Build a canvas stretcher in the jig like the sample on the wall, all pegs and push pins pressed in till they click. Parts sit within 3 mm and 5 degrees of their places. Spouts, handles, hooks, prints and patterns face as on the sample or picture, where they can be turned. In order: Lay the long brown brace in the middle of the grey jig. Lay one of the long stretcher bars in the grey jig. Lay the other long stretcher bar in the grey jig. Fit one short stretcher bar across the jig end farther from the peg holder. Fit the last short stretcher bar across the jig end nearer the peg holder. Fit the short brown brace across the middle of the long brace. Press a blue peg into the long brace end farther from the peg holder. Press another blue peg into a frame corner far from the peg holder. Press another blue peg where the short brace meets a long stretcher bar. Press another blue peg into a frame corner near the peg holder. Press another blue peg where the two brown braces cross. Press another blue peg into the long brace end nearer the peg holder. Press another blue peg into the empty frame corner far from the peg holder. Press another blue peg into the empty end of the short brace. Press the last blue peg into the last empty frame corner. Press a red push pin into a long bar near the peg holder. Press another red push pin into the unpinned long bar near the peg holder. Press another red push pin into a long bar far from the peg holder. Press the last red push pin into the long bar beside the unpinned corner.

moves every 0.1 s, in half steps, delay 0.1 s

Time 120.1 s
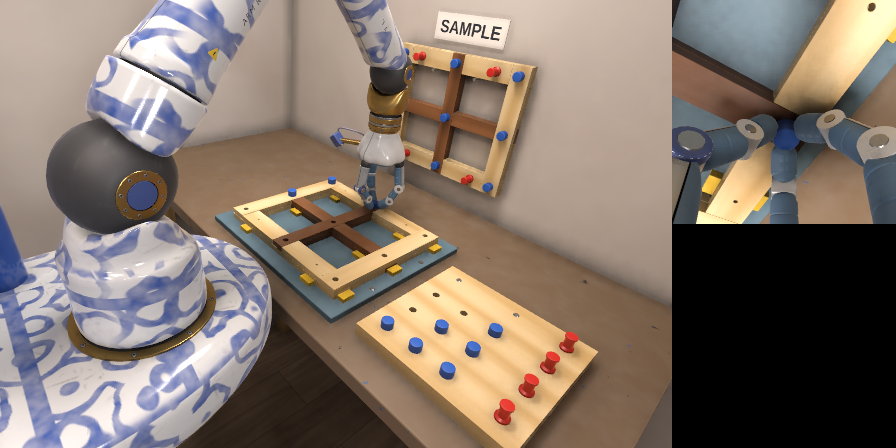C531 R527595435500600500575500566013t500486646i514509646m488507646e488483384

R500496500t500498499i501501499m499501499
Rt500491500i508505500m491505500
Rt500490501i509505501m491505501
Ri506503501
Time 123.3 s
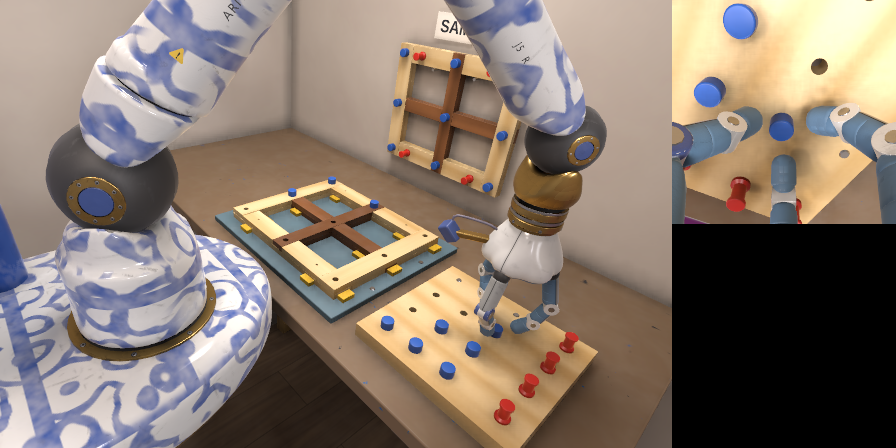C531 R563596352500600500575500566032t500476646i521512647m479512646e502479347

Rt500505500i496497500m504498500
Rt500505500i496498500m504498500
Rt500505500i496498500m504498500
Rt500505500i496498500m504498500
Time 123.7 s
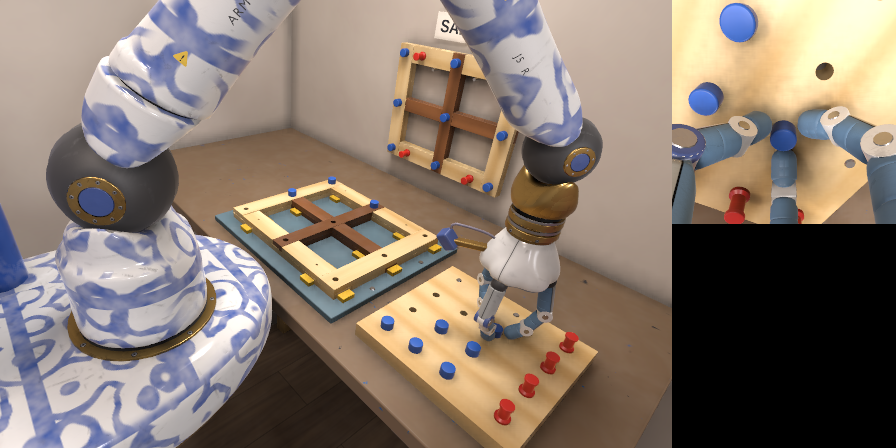C531 R563597352500600500575500566020t500483646i516509647m484509646e503480347

Rt500505500i496498500m504497500
Rt500499500i495497500m500499500
Rt500504498i495497497m505496497
Rt500511494i487493492m514492492
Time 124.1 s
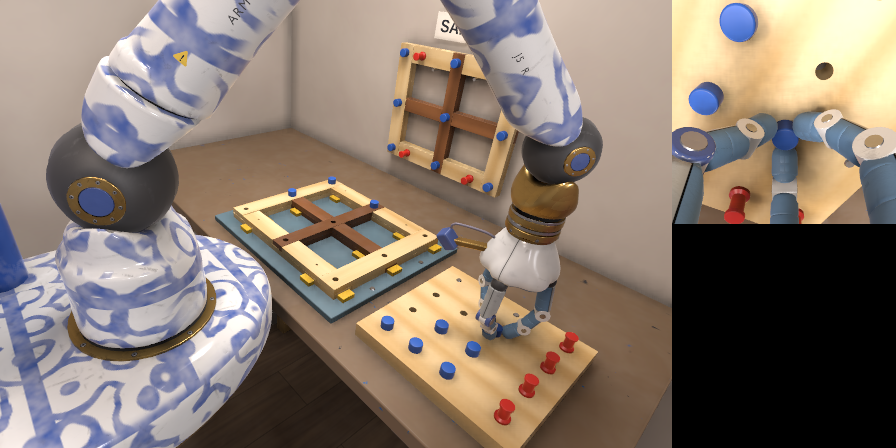C531 R563597352500600500575500566014t500486647i513508647m486508647e503480347

Rt500514493i486492490m517491490
Ri486492492
Rt500512494m515491491
hold
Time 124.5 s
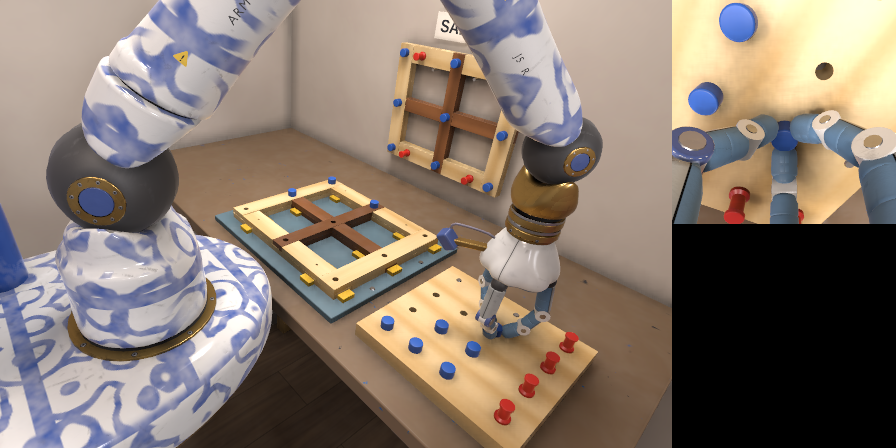C531 R563597352500600500575500566012t500487646i512507646m487508646e503480347

hold
R500492500
R500480500
R500466500
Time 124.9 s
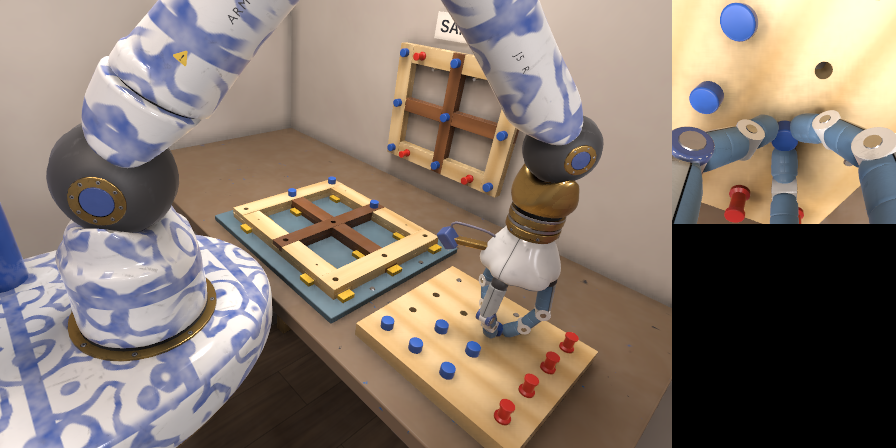C531 R563596352500600500575500566012t500487646i512507646m487508646e503479347

R499456504
R495450526
R489450553
R482468581
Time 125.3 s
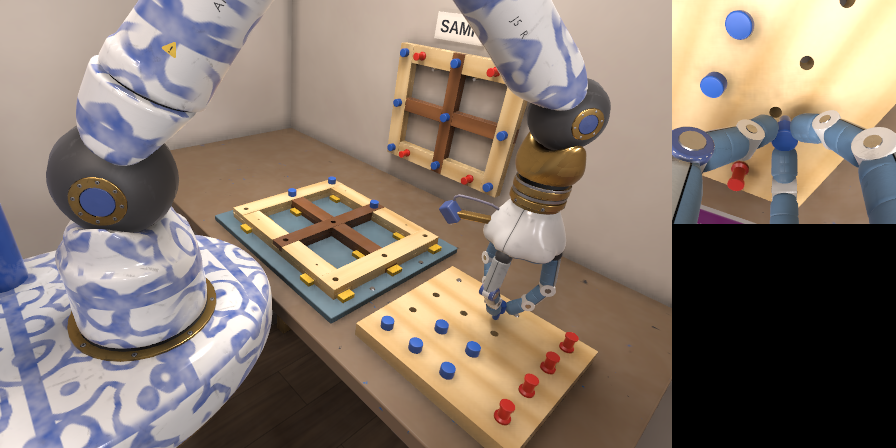C531 R562587355500600500575500566012t500487646i512507646m487508646e498476348

R476488601
R476498609
R476500611
R476500609
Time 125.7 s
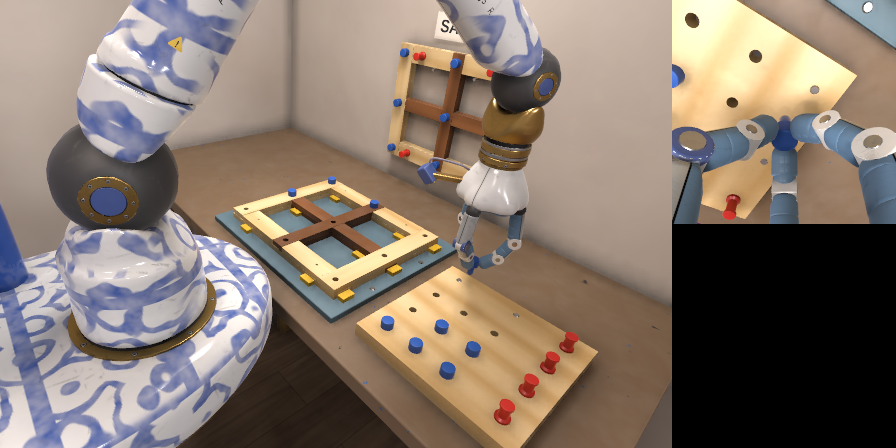C531 R557584376500600500575500566012t500487646i512507646m487508646e494474355

R474500610
R474502610
R477504605
R481510584
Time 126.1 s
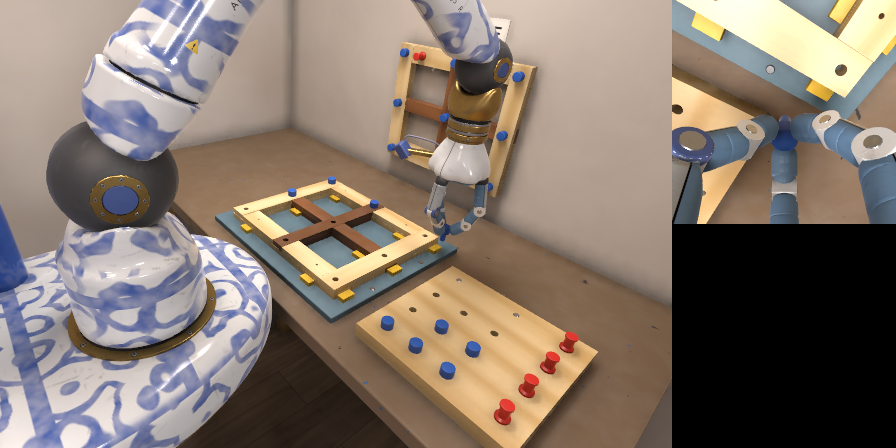C531 R552585399500600500575500566012t500487646i512507646m487508646e494476364

R486516560
R492512532
hold
hold
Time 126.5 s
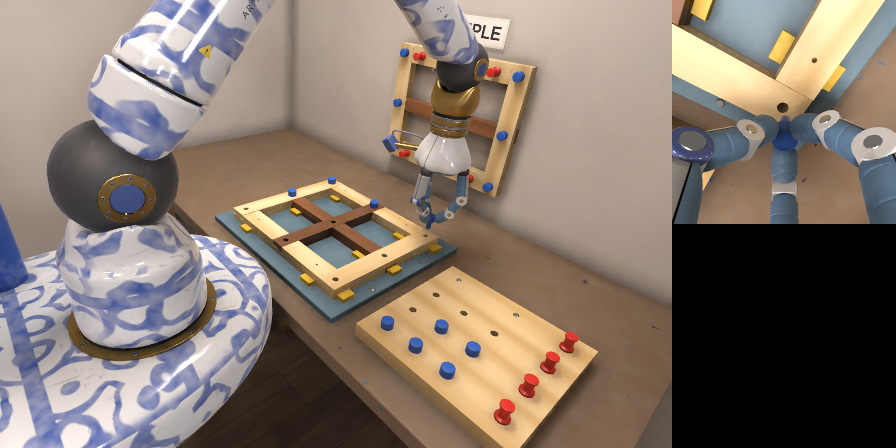C531 R550587410500600500575500566012t500487646i512507646m487508646e494479371

hold
R498508498
R495518497
R495520497
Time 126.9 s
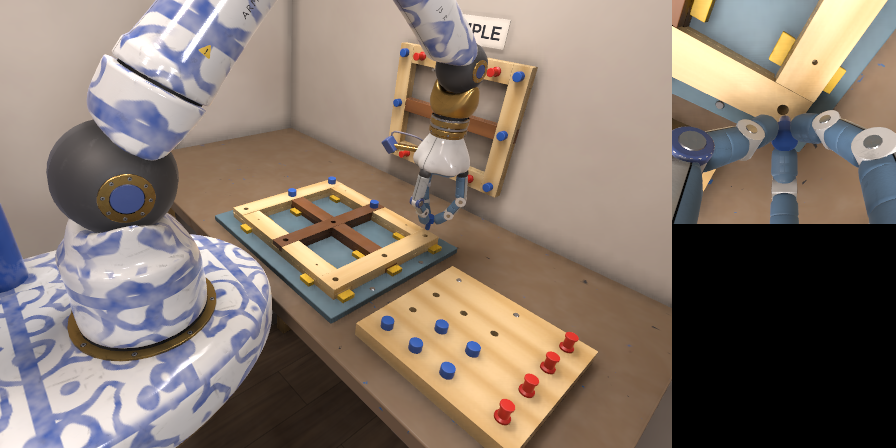C531 R549588410500600500575500566012t500487646i512507646m487508646e494479371

R500518498
R500516500
R500516500
hold
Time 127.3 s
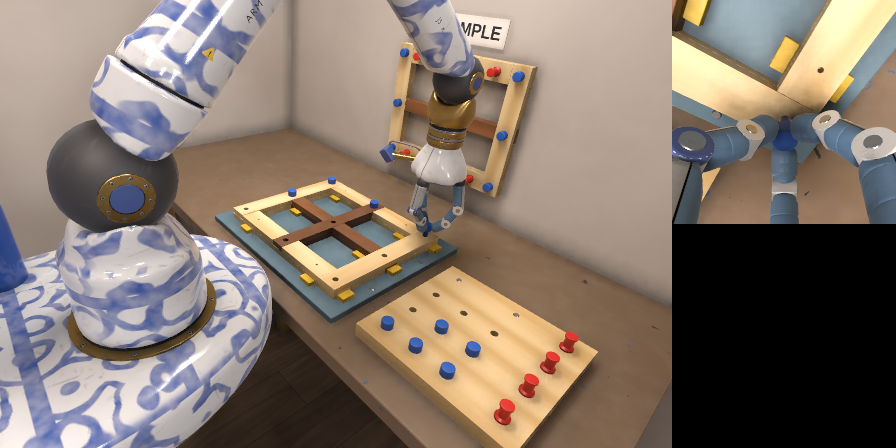C531 R549592410500600500575500566012t500487646i512507646m487508646e496481372

Ri485492491m515489490
Rt500514493i483491490m517488489
Rt500516491i481490488m519487487
R500504500t500520489i476487484m524485483
R500512500t500529480i466482471m534479470
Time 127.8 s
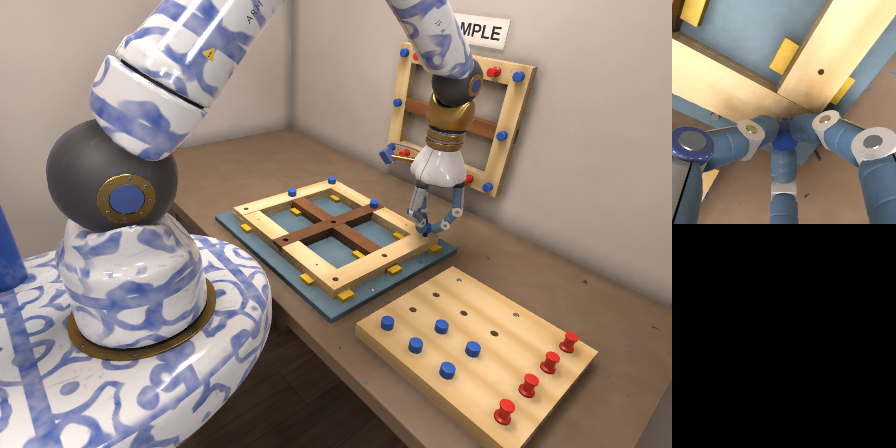C531 R549592410500600500575500566011t500487646i512506646m487507646e496481372

R500522498t500530479i465481468m536478467
R500526498
R500526498m536478466
R500524500
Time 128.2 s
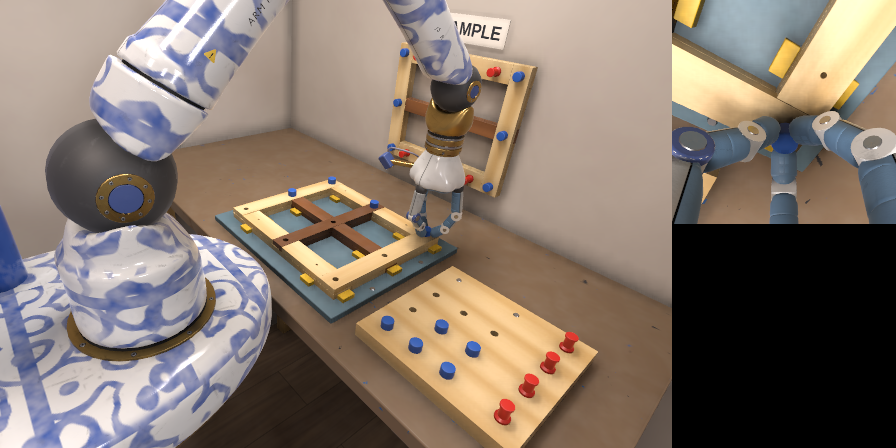C531 R549595410501600501575499566010t500488645i511507645m487507646e497482372

Ri466480468m536479467
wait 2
R500510500t500516491i480488487m521488487
R500506500t500499500i499500500m501500500
R500500500i500501500m499500500
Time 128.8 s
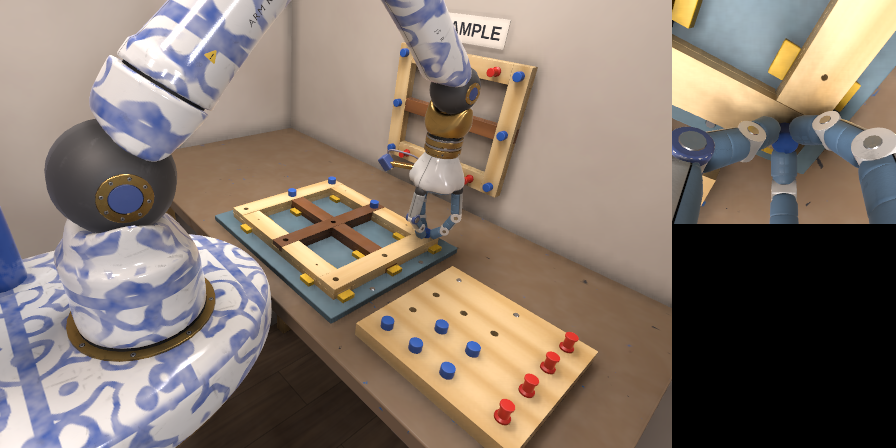C531 R549595410501600500575499566010t500488645i511507645m487507645e497482373

R500498498t500499500i500501500m499501500
R500496498t500499499i501501499m499501499
R500494500t500498499i501501499m498501499
R500496500t500490500i508504500m492504500
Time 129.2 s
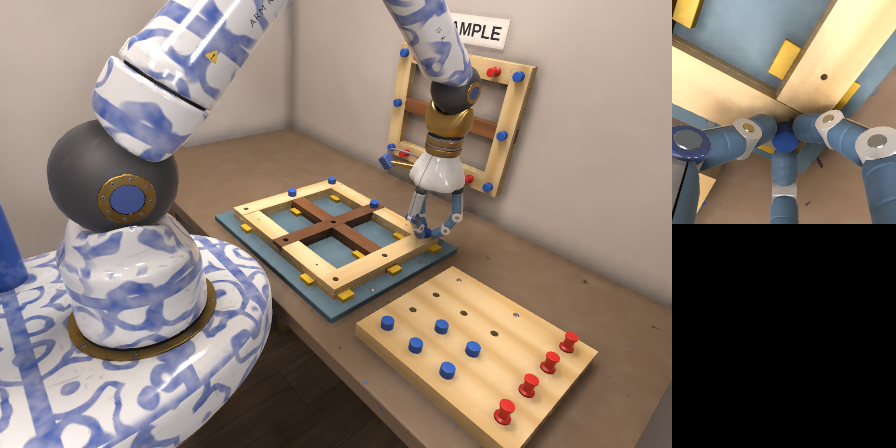C531 R549595410500600500575500566016t500485646i513508646m485509646e497482372

Rt500490501i509505501m492504501
Ri507504501m495503501
Rt500497501
R500496498
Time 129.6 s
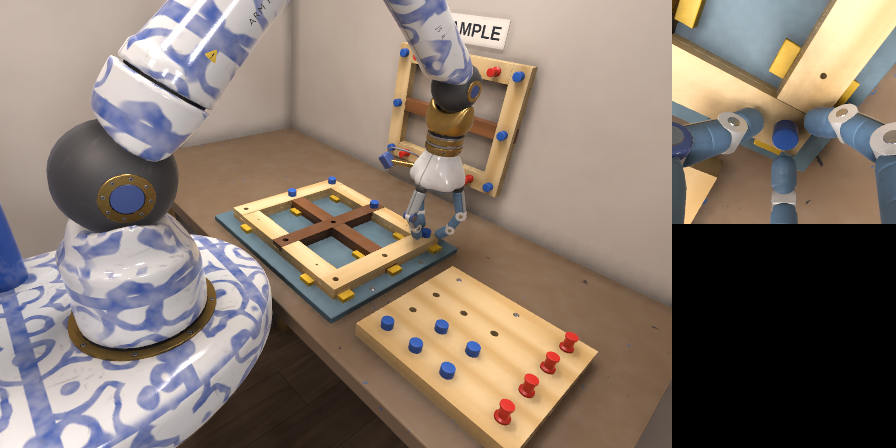C531 R549594410500600500575500566033t500476646i521513646m478513646e497482372

R498474482
R497456458
R495464426
R492484402
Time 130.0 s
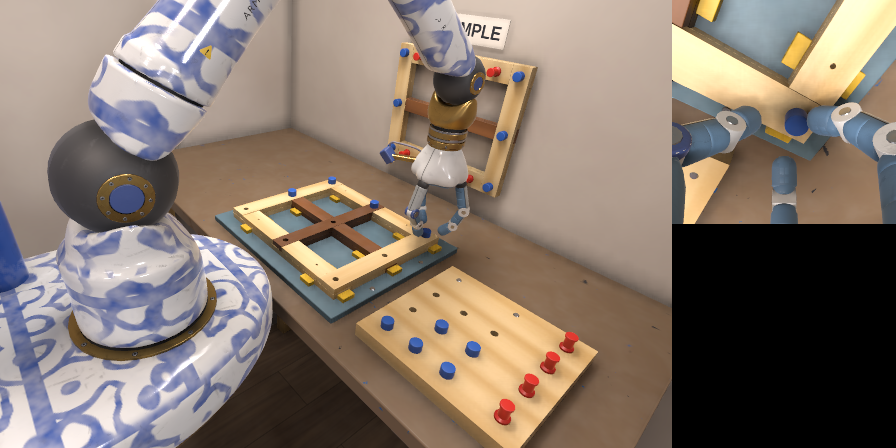C531 R549590406500600500575499566035t500474647i522513646m478513646e494479369

R492498391
R491500386
R491500387
R491500387
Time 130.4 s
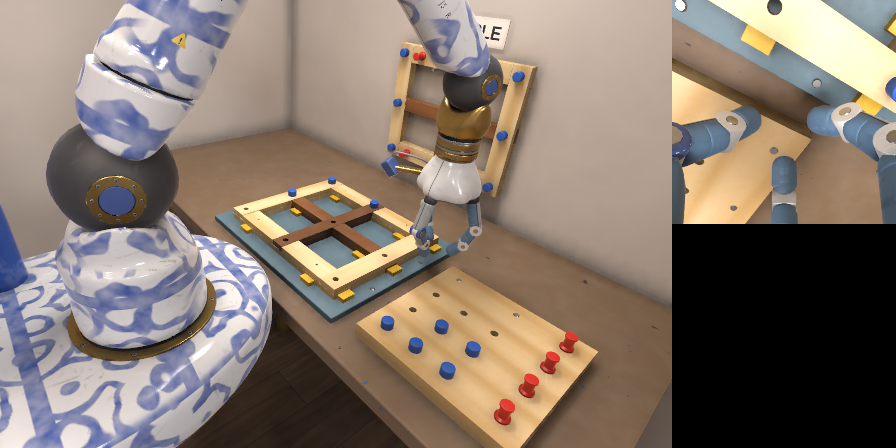C531 R547588384501600501575499566035t500474647i522513646m478513646e490473358

R491500389
R492504391
R494514413
R496522440
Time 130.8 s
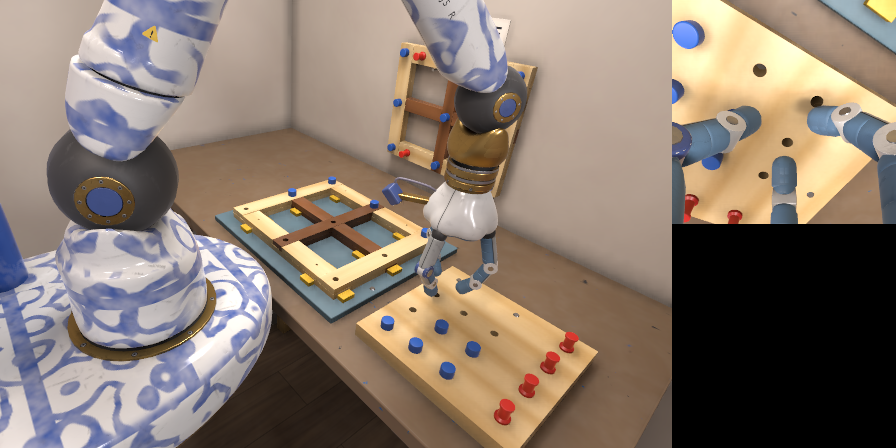C531 R545588361500600501575499566035t500474647i522513646m478513646e487470349

R498516470
hold
hold
hold
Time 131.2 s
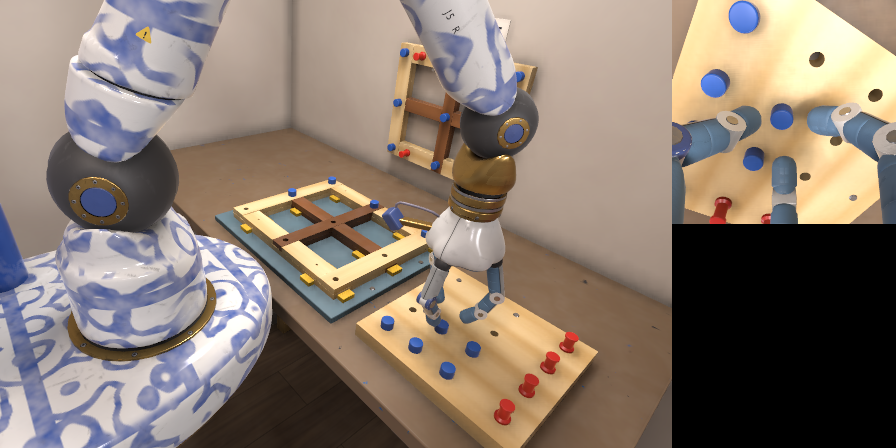C531 R545591353500600500575500566035t500474647i522513646m478513646e489470347

R498524498t500505500i496498500m503498500
R496542499
R498536498t500505500i496498500m503498500
Rt500505500i496497500m504498500
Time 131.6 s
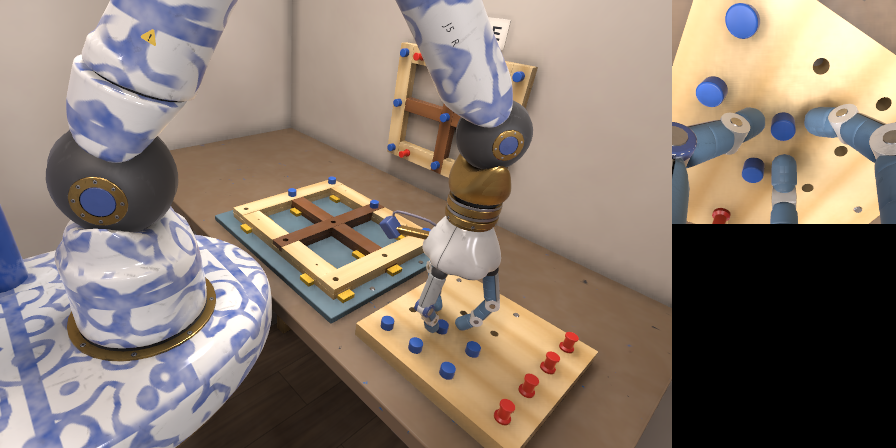C531 R544596352500600500575500566029t500478647i520512646m480512646e491472347

Rt500505500
Rt500505500i496497500m504498500
Rt500505500i496498500m504498500
Rt500505500i496498500m504498500
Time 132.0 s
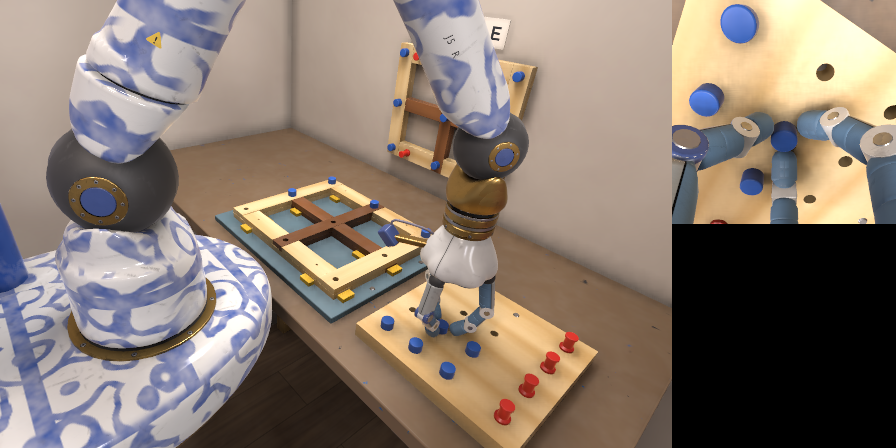C531 R544598352500600500575500566019t500484647i516509646m484510646e492472347

Rt500505500i496498500m504497500
Rt500501499i499499499m501499499
Rt500507496i491495495m509494495
Rt500514492i484490490m516490490
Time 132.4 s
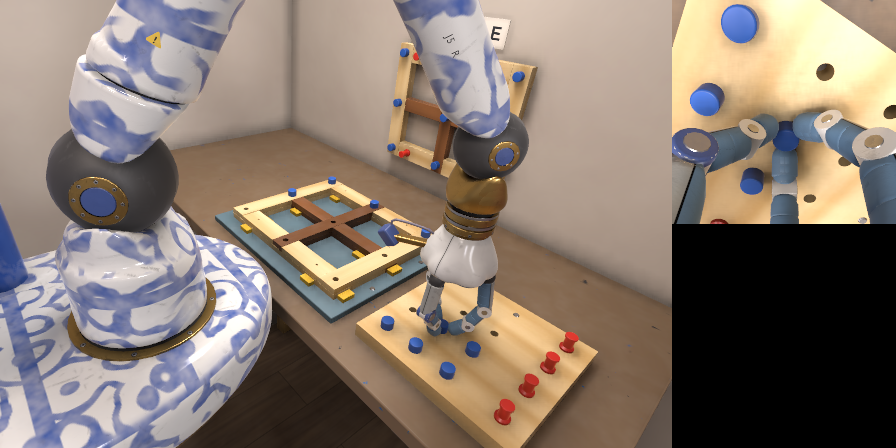C531 R544597352500600500575500566014t500487647i513508647m485509647e492472347

Rt500518490i479488486m521487486
Ri480489487
Rt500516491
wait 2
R500490500
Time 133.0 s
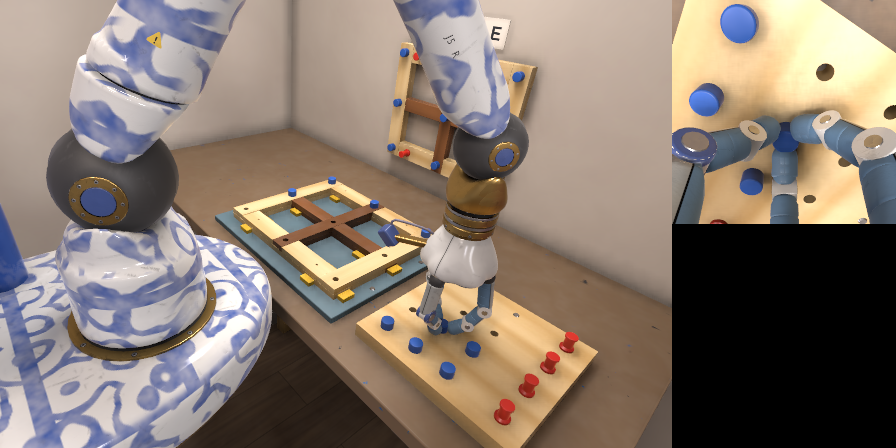C531 R544598352500600500575500566011t500488646i512507646m487508646e492472347

R500480500
R500468500
R499458504
R487450525
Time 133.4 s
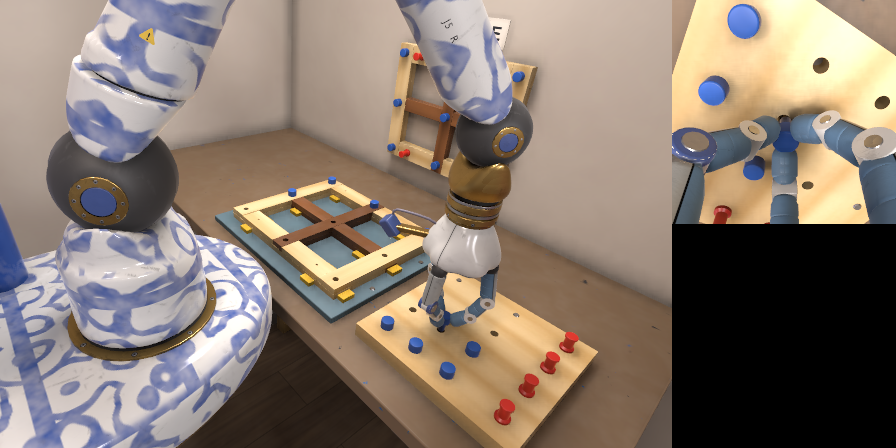C531 R544593352500600500575500566011t500488646i512507646m487508646e490471347

R472450551
R455468577
R446488593
R443498600
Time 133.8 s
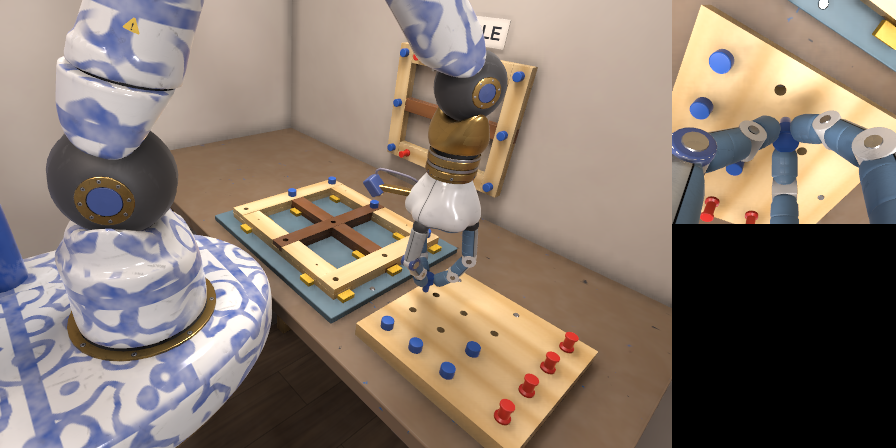C531 R537585364501600500575500566011t500488646i512507646m487508646e481467349

R441500600
R439500600
R441500602
R443500602
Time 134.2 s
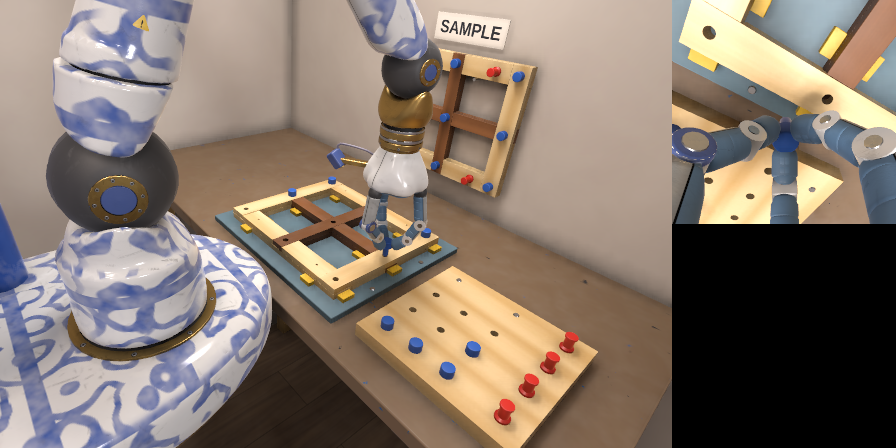C531 R525585385501600500575500566011t500488646i512507646m487508646e475466354

R443500600
R441500600
R445502597
R453510581
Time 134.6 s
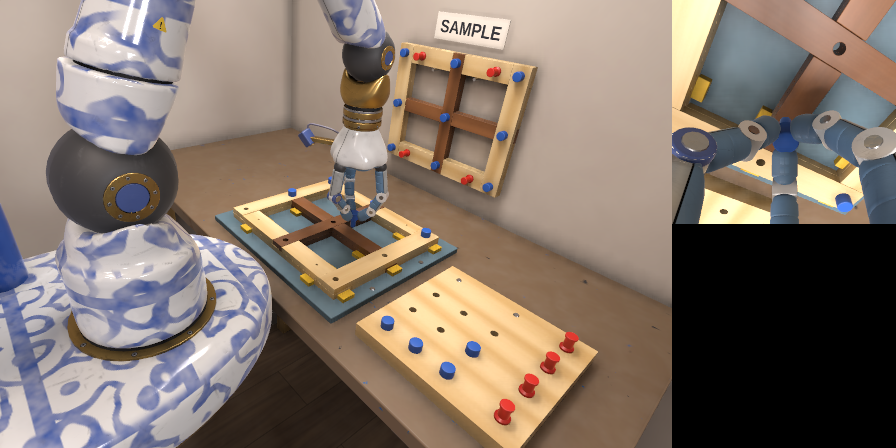C531 R513585407500600500575500566011t500488646i512507646m487508646e473466361

R465516558
R482512530
R496504511
hold
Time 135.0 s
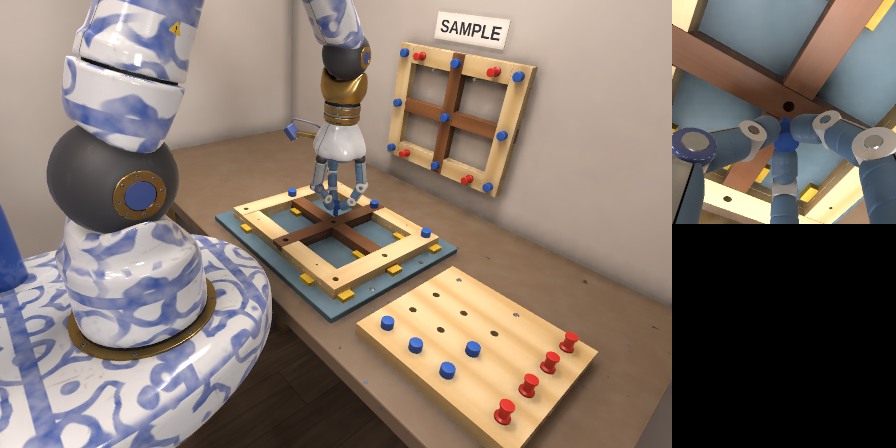C531 R507587417500600500575500566011t500488646i512507646m487508646e474469367

R500500500
R500502500e507502496
R498510502
R496518503
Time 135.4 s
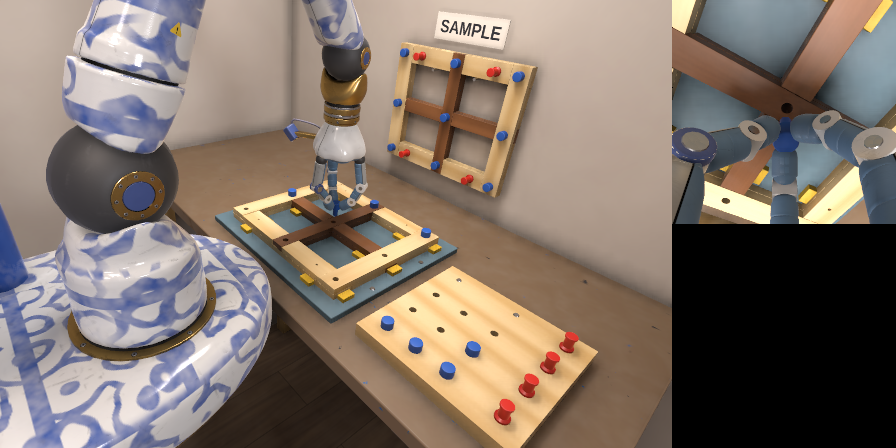C531 R507587417500600500575500566011t500488646i512507646m487508646e475469367

R495520503
R498518500
R500518500
R500516500
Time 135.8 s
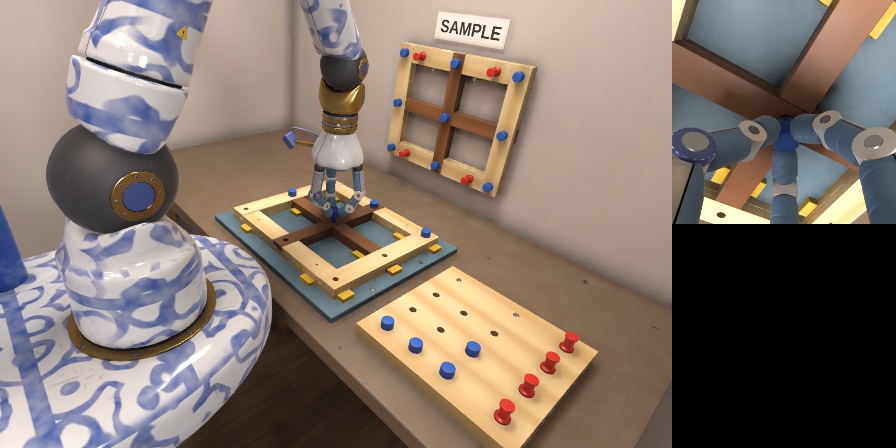C531 R506592418500600500575500566011t500488646i512507646m487508646e476470369

R500510500
hold
hold
hold
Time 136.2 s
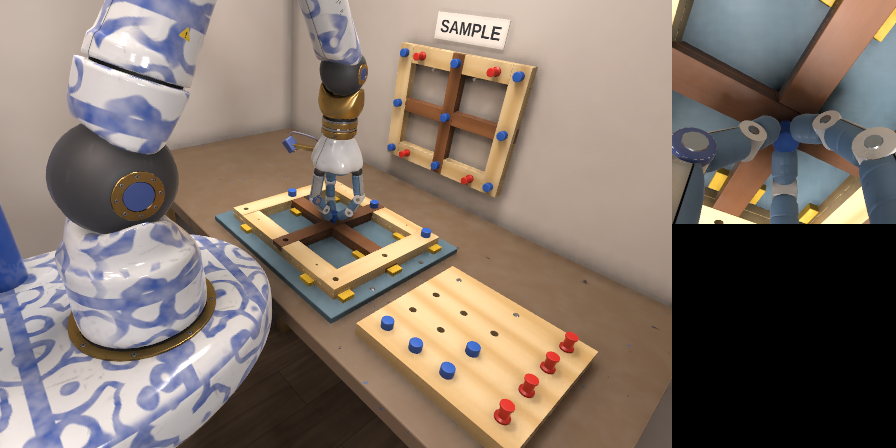C531 R506593418500600500575500566011t500488646i512507646m487508646e477471370

R500510498t500519489i476488484m524485484
R500520500t500528480i466482471m534479470
R500524500t500530479i465481469m535478468
R502528500i465481468
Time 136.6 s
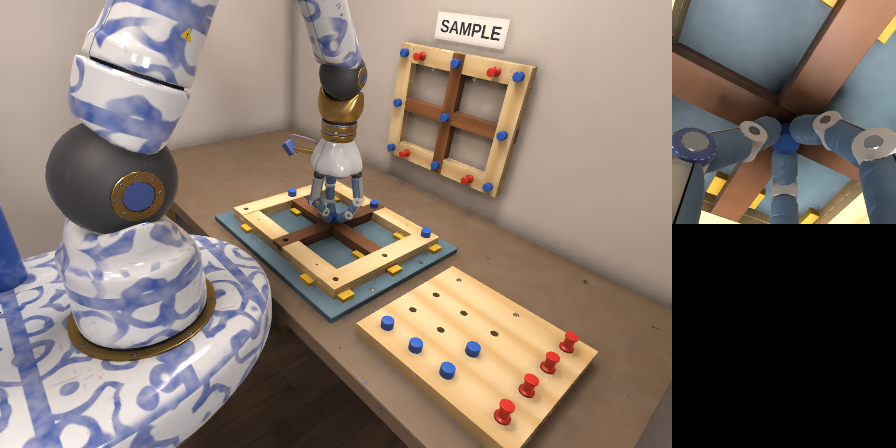C531 R506595418500600501575500566010t500489645i511507645m487508645e478471371

R502524500t500529479i465480468m536479468
R502520500
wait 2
R502514500t500516491i480488487m520488487
R502506500t500499500i499500500m501500500
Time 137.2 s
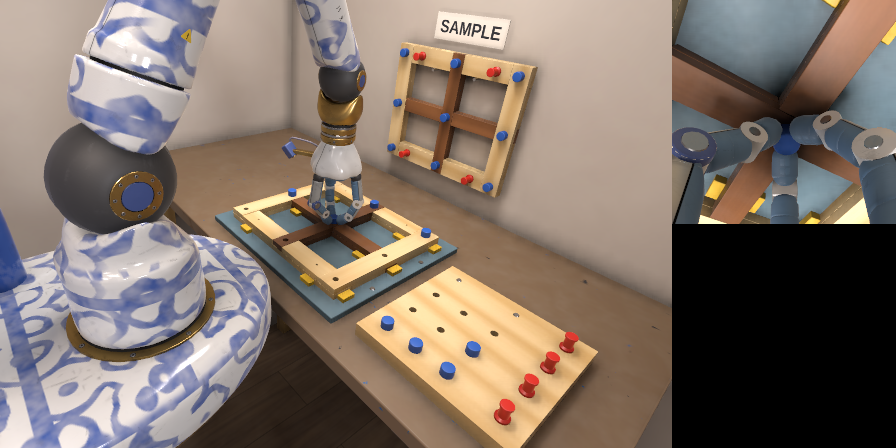C531 R506596418500600501575499566010t500490645i511507645m487508645e478472372

R502502500i500501500m499500500
R502498500t500499500i501501500m499501500
R500496500t500499500i501501500m499501500
R500496500t500498500i501501500m499501500
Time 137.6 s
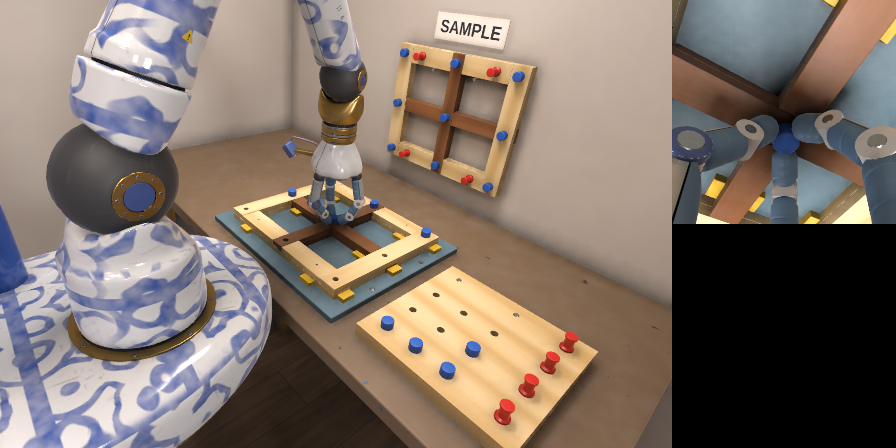C531 R506595418500600500575500566015t500487646i513508646m485509646e478472371

R500496500t500490500i508505500m492504500
Rt500488500
Rt500491501i507504501m494503501
Rm498501501
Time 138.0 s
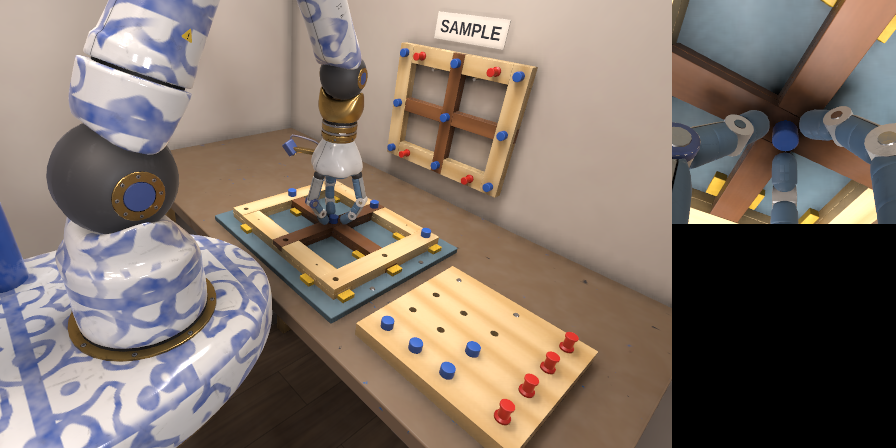C531 R506595418500600500575500566029t500478646i519511646m479512646e478471371

R501496496
R509476484
R520458469
R535464444
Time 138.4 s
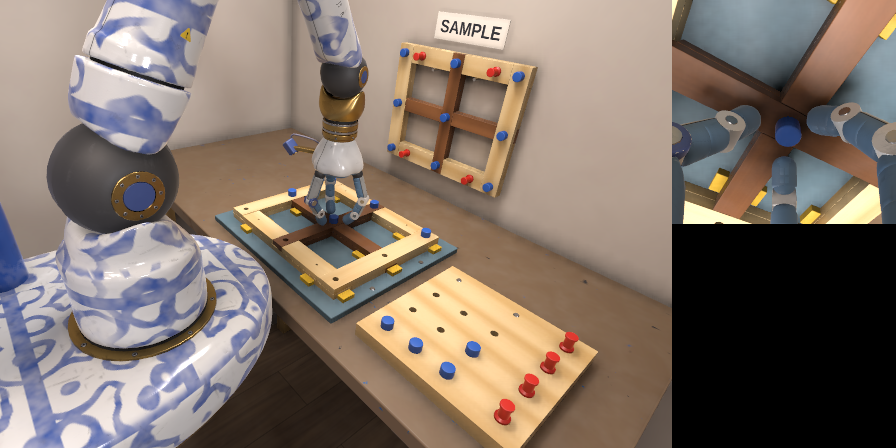C531 R507593417500600500575500566036t500474647i522513647m477513647e477470369

R549486422
R557498411
R559500408
R557500409
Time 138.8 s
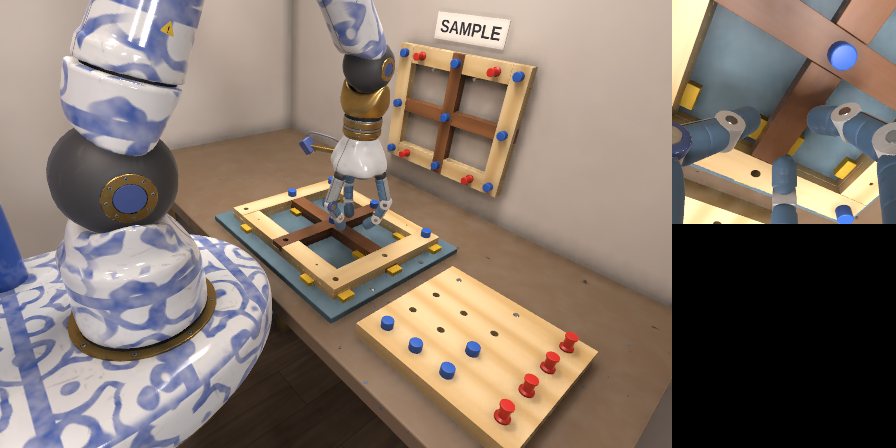C531 R516588402500600501575499566036t500474647i522513647m477513647e476467361

R557500409
R557500409
R557500411
R557500411
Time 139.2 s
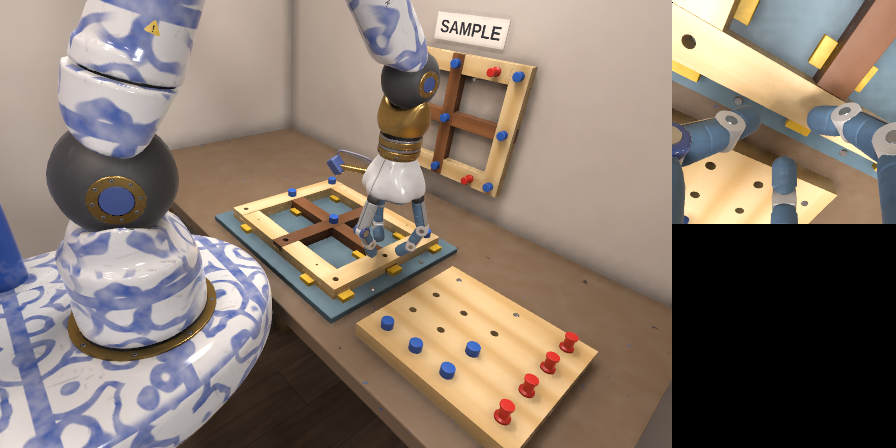C531 R528588383500600501575500566036t500474647i522513647m477513647e479467354

R557500411
R557500411
R557500411
R557502409
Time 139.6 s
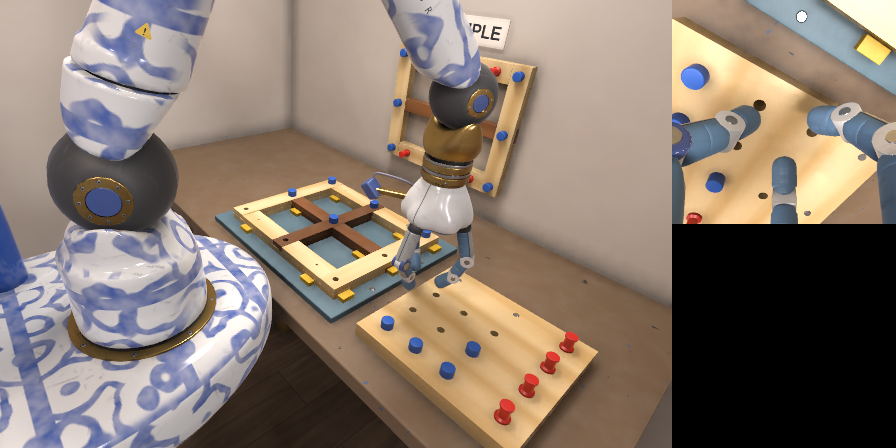C531 R540588364500600501575500566036t500474647i522513647m477513647e484468349

R554506413
R545514431
R531520453
R516516476
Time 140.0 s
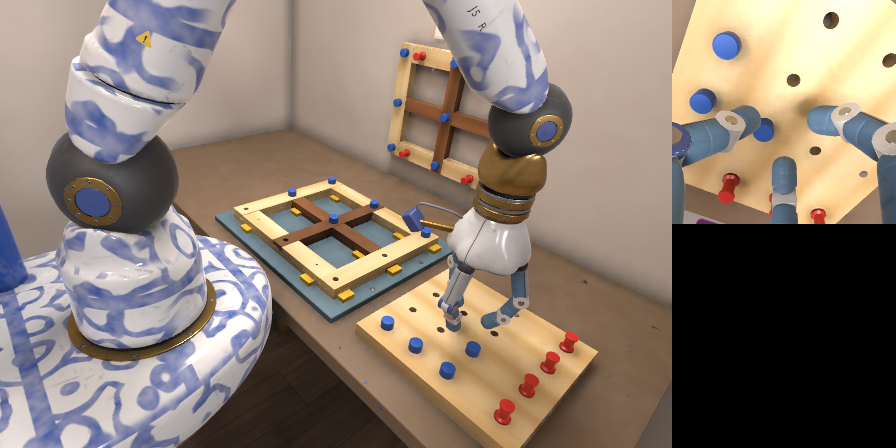C531 R551590347500600500575500566036t500474647i522513647m477513647e492472343

R504506491
hold
hold
hold
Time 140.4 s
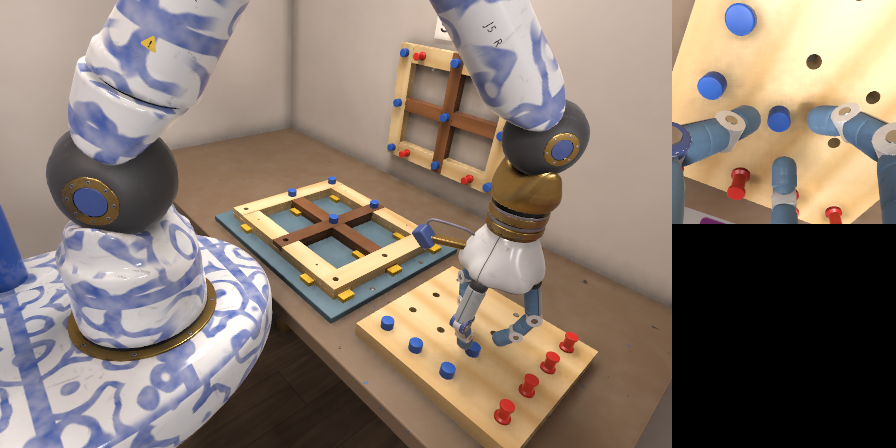C531 R553592344500600500575500566036t500474647i522513647m477513647e494473342

hold
R500522498t500505500i496497500m504497500
R499542494
R499534494t500505500i496497500m504497500
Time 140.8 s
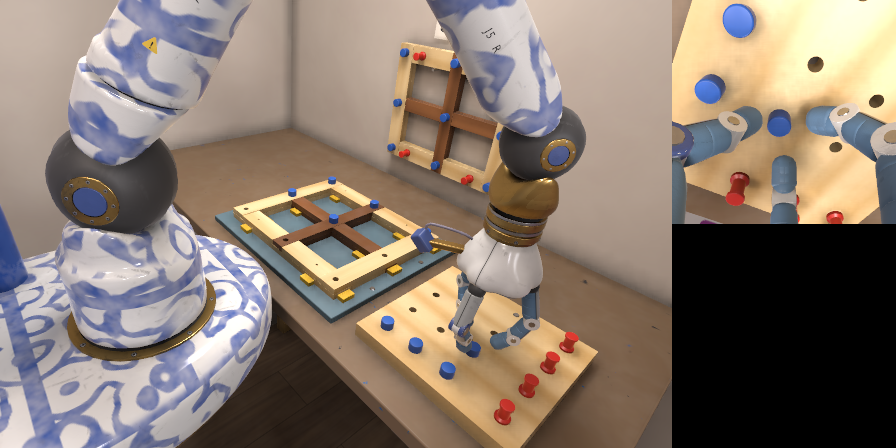C531 R553595343500600500575500566031t500477647i521512647m479512647e495473342

Rt500505500i495498500m505498500
Rt500505500i495498500m504498500
Rt500505500i495498500m505498500
Rt500505500i495497500m504497500
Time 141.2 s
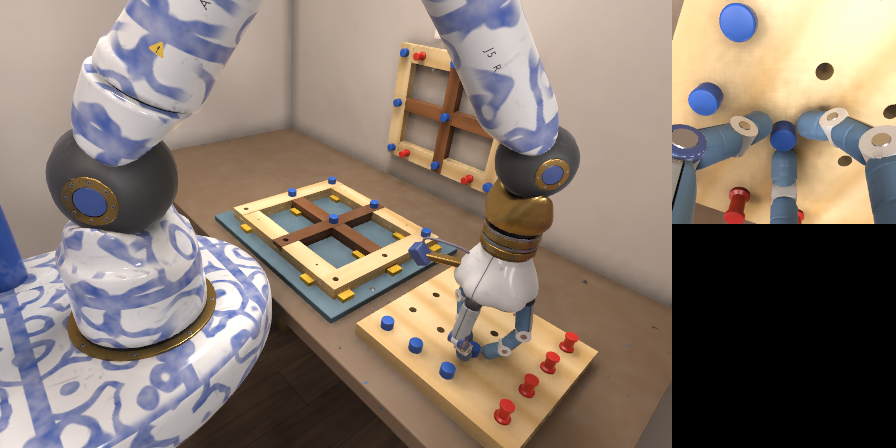C531 R553598343500600500575500566019t500483647i515509647m484509647e497475342

Rt500505500i496497500m504497500
Rt500501499i499499499m501499499
Rt500507496i491495495m509495495
R500502500t500513493i484490490m517490490
Rt500517491i479488486m522487486
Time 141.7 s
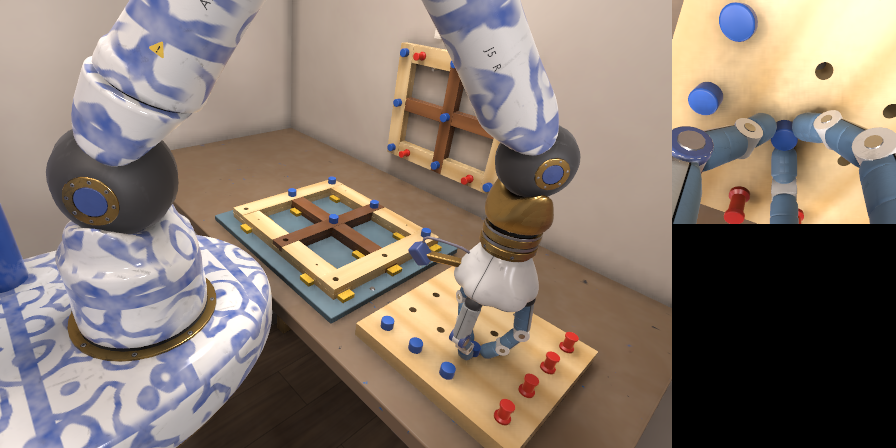C531 R553598343500600500575500566013t500486647i512508647m486508647e497475342

Rm521488486
hold
hold
R500490500m520488487
